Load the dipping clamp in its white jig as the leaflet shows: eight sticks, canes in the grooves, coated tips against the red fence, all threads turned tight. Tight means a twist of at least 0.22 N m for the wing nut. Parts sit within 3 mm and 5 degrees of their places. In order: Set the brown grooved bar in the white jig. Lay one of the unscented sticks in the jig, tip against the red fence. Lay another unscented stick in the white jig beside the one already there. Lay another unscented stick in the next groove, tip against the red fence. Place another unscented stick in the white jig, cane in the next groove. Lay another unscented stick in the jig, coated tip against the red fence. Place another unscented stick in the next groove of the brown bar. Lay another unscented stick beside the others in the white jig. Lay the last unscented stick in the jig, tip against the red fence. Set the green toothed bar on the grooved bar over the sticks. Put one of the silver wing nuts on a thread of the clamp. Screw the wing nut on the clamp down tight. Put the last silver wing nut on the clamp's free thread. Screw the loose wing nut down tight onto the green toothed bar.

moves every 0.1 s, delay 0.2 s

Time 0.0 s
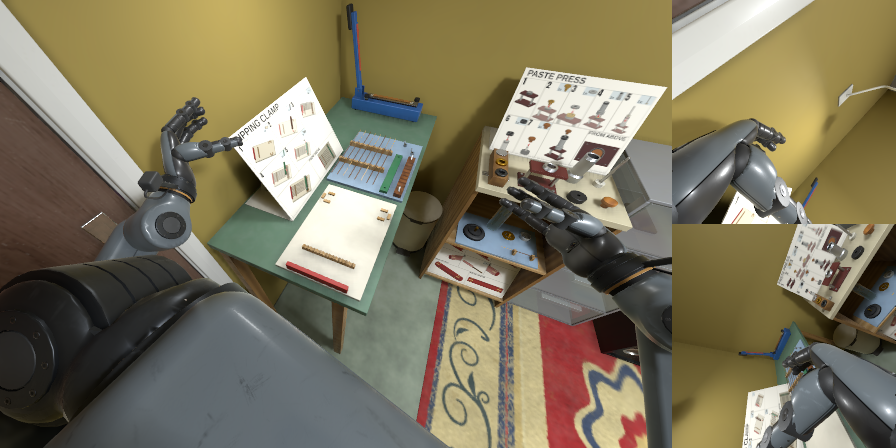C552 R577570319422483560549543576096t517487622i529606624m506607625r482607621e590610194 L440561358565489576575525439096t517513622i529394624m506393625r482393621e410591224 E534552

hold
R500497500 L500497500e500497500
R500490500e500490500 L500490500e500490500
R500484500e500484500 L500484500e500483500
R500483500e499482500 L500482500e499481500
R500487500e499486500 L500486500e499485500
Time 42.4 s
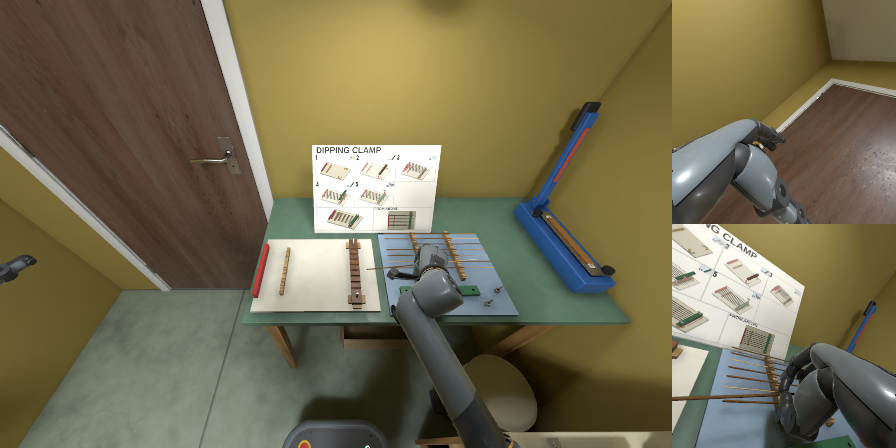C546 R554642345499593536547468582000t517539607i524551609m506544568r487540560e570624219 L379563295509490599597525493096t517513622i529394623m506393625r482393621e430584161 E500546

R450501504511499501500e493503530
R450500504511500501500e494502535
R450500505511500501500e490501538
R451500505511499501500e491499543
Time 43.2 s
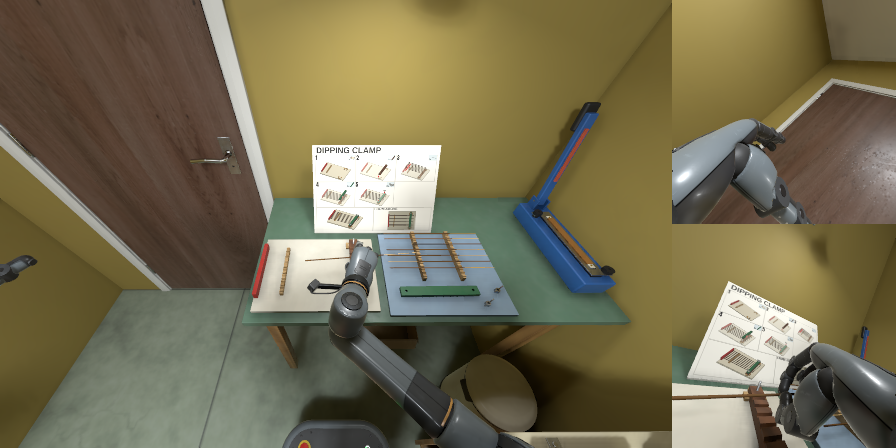C546 R510641351497577564548445568000t517539607i524551609m506544566r487541559e567624239 L379563295509490599597525493096t517513622i529394623m506393625r482393621e430584161 E500546

R458499503509499500500
R468500502507499501500
R480500501504499501500
R491500500
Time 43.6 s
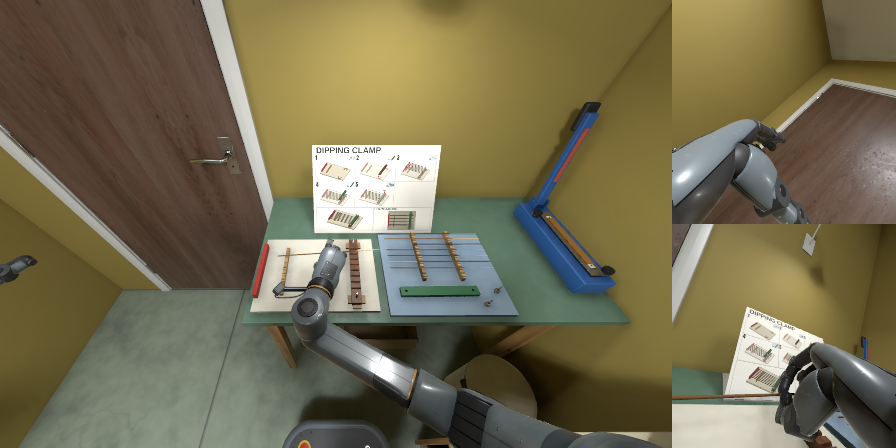C546 R491640353497566575548435559000t517539607i524551609m506544566r487541559e557622252 L379563295509490599597525493096t517513622i529394623m506393625r482393621e430584161 E500546

R498501499500500500500
hold
hold
hold
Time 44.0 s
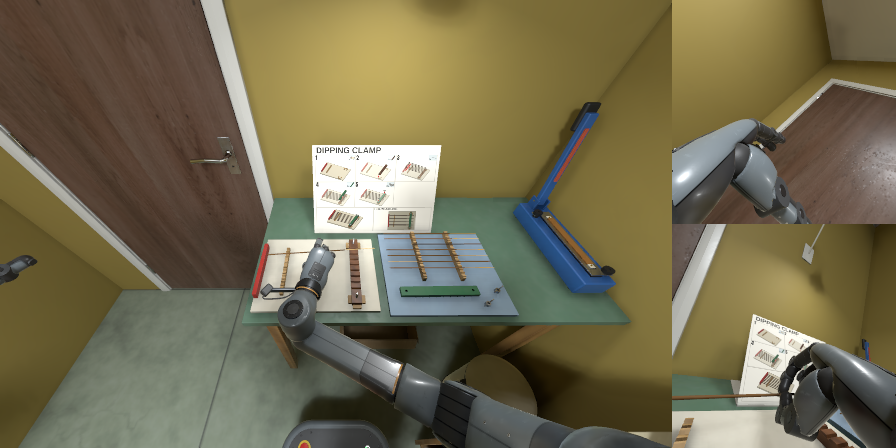C546 R485640354496563577548434557000t517539607i524551609m506544566r487541559e552622254 L379563295509490599597525493096t517513622i529394623m506393625r482393621e430584161 E500546

R500502501497500500500
R499503503493500501500
R498503505490500502500
R499504508487501502500
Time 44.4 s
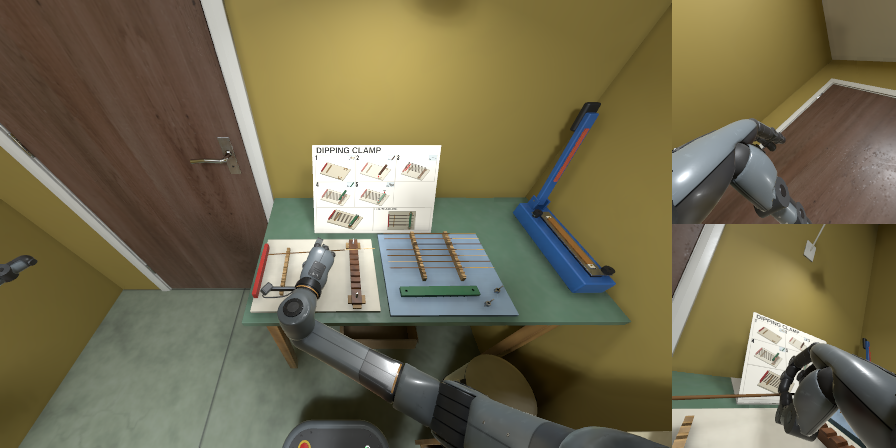C546 R485641355496566575548435559000t517539607i524551609m506544566r487541559e552622254 L379563295509490599597525493096t517513622i529394623m506393625r482393621e430584161 E500546

R498505509486501502500e486493517
R498505509486501502500e490490524
R498505509486501502500e491488526
R498505509486501502500e490487526
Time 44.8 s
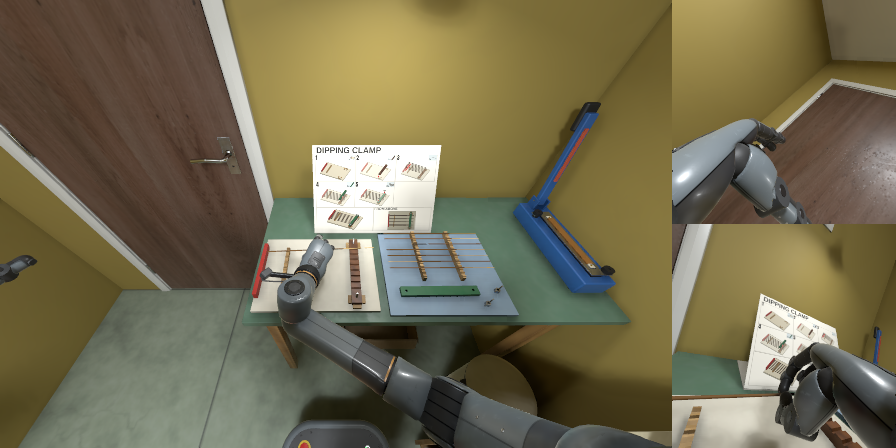C546 R484643358494579561551449570000t517539607i524551609m506544566r487541559e548621255 L379563295509490599597525493096t517513622i529394623m506393625r482393621e430584161 E500546

R498505509486501501500e490486527
R498506509487500501500e491484527
R498511510490500501500e492483526
R498516510493500501500e492483526
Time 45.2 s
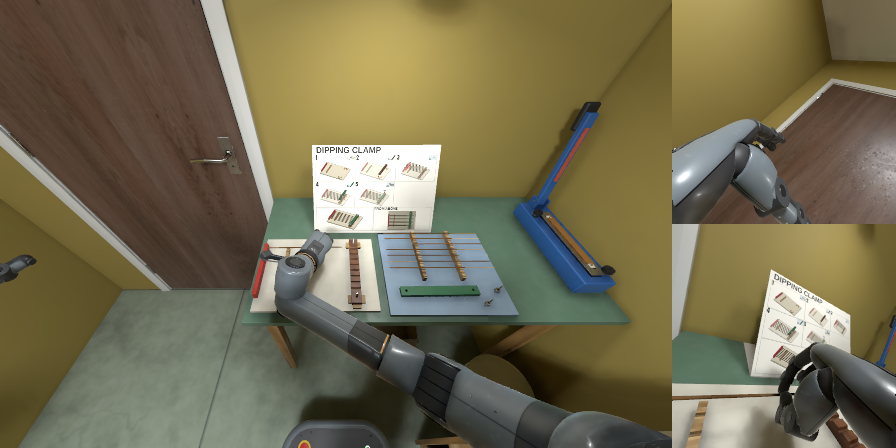C546 R483646362493590544553466578000t517539607i524551609m506544566r487541559e546617263 L379563295509490599597525493096t517513622i529394623m506393625r482393621e430585161 E500546

R498517508e494485523
R498514506e495486521
R499511503e494488517
R498509500e493489513
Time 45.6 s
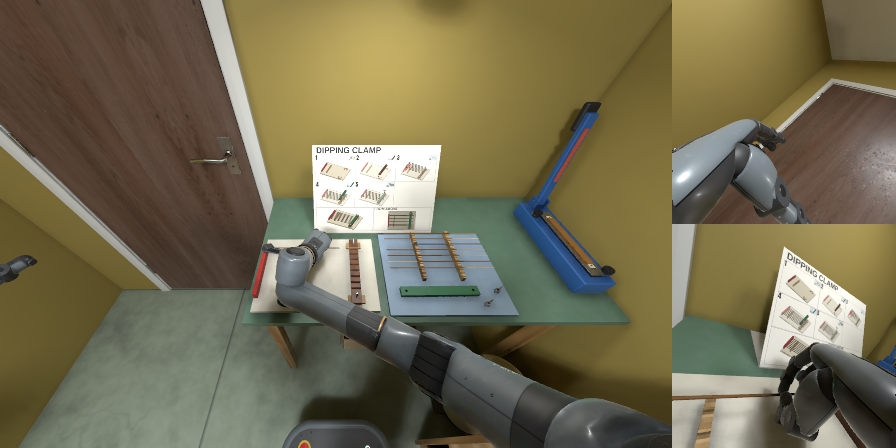C546 R481653366493593536553473581000t517539607i524551609m506544566r487541559e545613270 L379563295509490599597525493096t517513622i529394623m506393625r482393621e430584161 E500546

R498505498e493490511
R499502498e494491511
hold
hold
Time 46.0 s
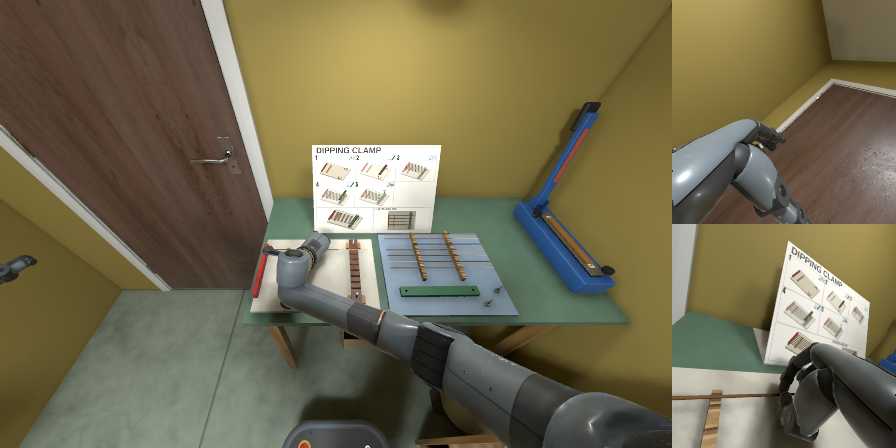C546 R480656367492593536553473581000t517539607i524551609m506544566r487541559e545610274 L379563295509490599597525493096t517513622i529394623m506393625r482393621e430584161 E500546

hold
Rt501501500i500498499
Rt500501500i500499500
Rt500499500i500501500
Rt500498500i500502500
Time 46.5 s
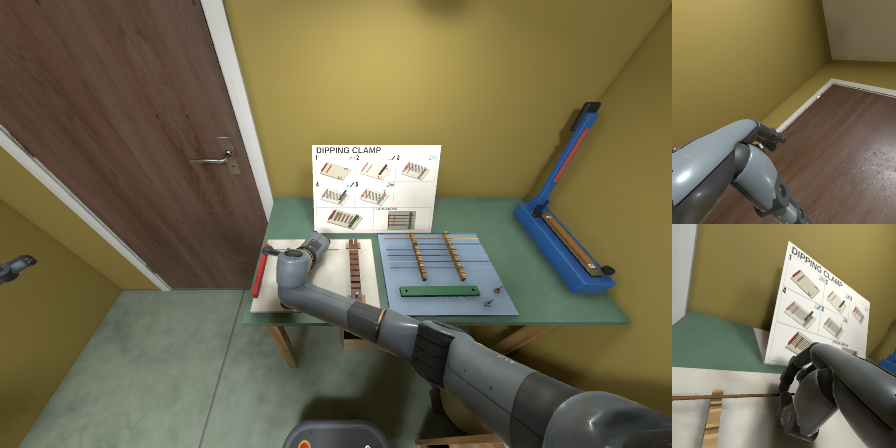C546 R480656367492593536553473581000t517539607i524551609m506544566r487541559e545610275 L379563295509490599597525493096t517513622i529394623m506393625r482393621e430584161 E500546

Rt500497500i500503500
Rt500497500i500503500
Rt500495500i501507500m500500503r500499503
Rt500497500m500500506r500499505
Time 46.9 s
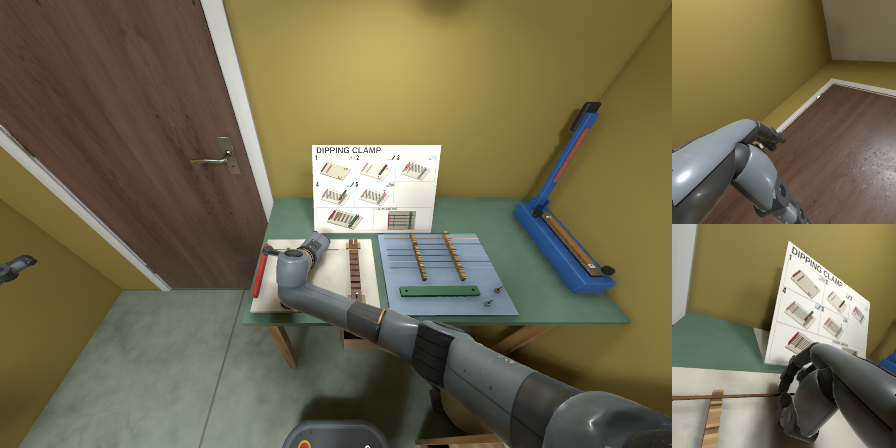C546 R480656367492593536553473581000t517537607i524553609m506544566r487541559e545610275 L379563295509490599597525493096t517513622i529394623m506393625r482393621e430584161 E500546

Rm500500506r500499506
Rm500500505r500500505
R500499498m500500504
R501498498
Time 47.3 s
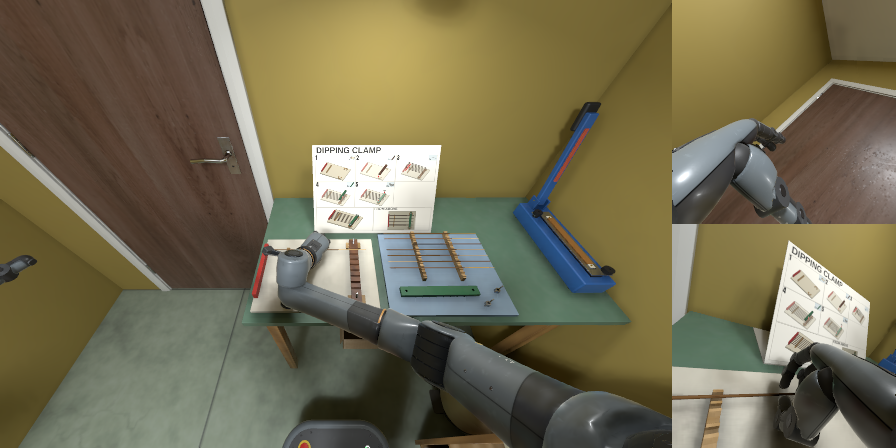C546 R480656367492593536553473581002t517533607i525559609m506544571r487540563e545610275 L379563295509490599597525493096t517513622i529394623m506393625r482393621e430584161 E500546

R501497497
R501497496
R501492495
R502484493
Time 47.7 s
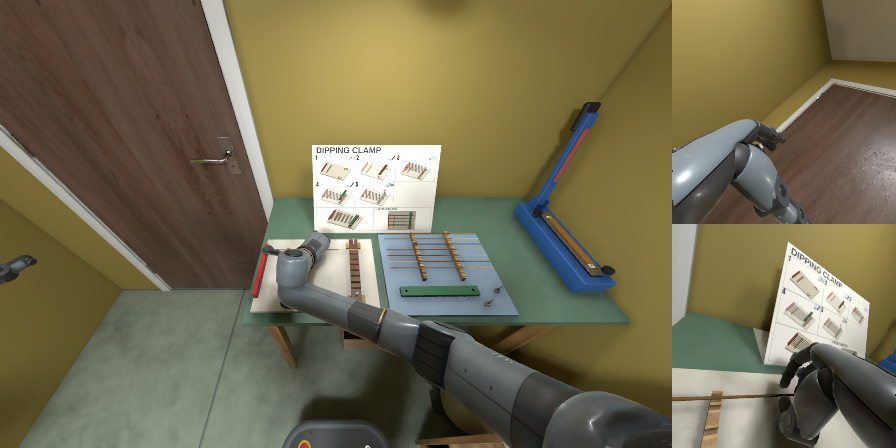C546 R480655367492593536553473581002t517533607i525560609m506544575r487540566e546610275 L379563295509490599597525493096t517513622i529394623m506393625r482393621e430584161 E500546

R508477492502500500500
R518473491506500498500
R532477490510499497500e530502500
R544486488513498496500e542503495
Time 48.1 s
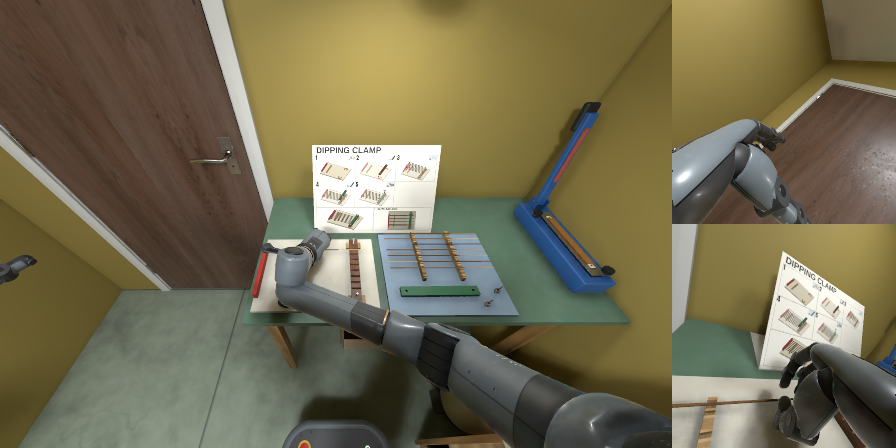C546 R482649365492593537553473580002t517533607i525560609m506544575r487540566e549611274 L379563295509490599597525493096t517513622i529394623m506393625r482393621e430584161 E500546

R551493488513499496500e546502490
R552496488510499496500e545499488
R552498488507499497500e544495487
R551499488e541493486
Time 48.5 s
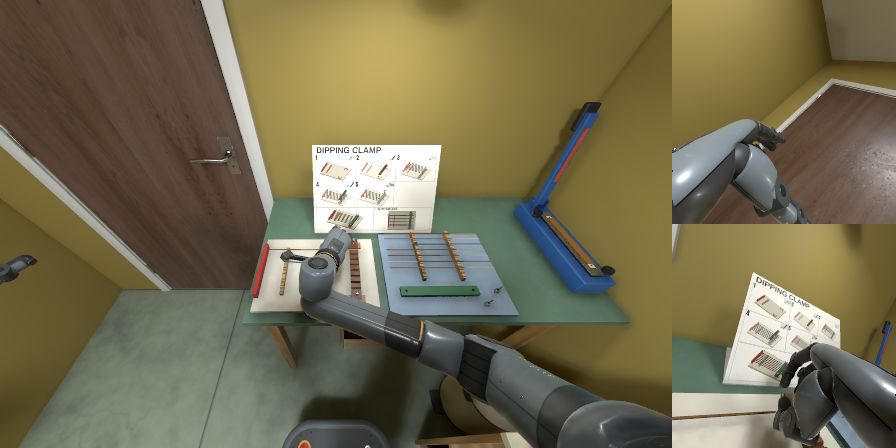C546 R499641361496586552550457575002t517533607i525560609m506544575r487540566e567614269 L379563295509490599597525493096t517513622i529394623m506393625r482393621e429584161 E500546

R552500488501500498500e539490485
R553501487499500498500e537488484
R552501488e535485484
R552501488498500499500e534482483
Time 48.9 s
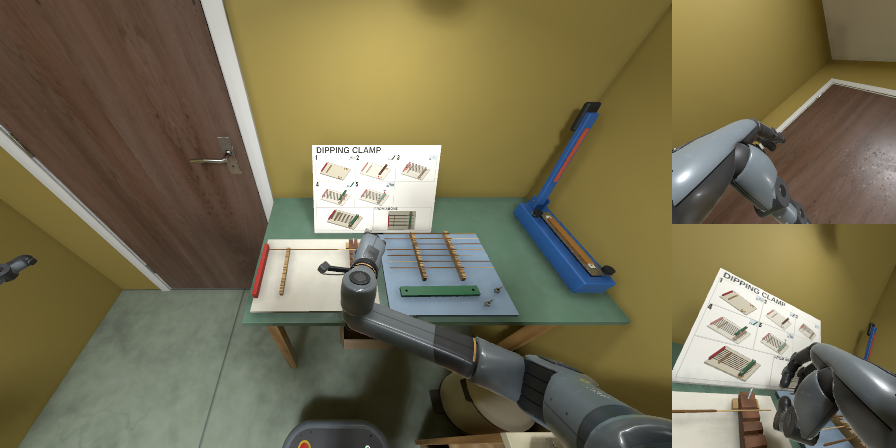C546 R522640357497582557548451573002t517533607i525560609m506544575r487540566e588611260 L379563295509490599597525493096t517513622i529394623m506393625r482393621e430584161 E500546

R551500488e531480484
R552500488498500499500e530477484
R552502489497500500500e527475485
R552505489496500500500e524473487
